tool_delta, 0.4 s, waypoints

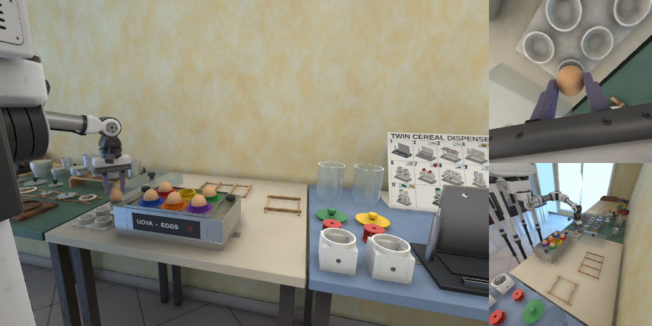R -455 305 837, -1 100 0, -79 0 -61, 37. Base. Camera 370, 0 23 97, 100 -1 0

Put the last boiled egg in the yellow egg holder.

R537478429500500500498 B500500500
